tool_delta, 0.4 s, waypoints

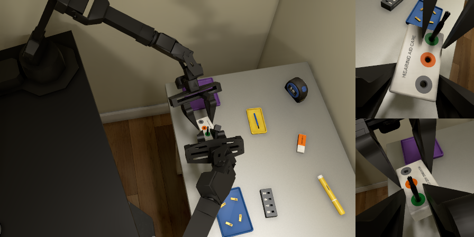R 82 928 428, -12 64 76, 98 -2 17, 20. L 75 954 472, 28 65 -71, -92 -3 -38, 39. Camera 1056, 0 89 46, 100 0 0

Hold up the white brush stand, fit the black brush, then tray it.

R500502501500500500480 L499501500499500500490
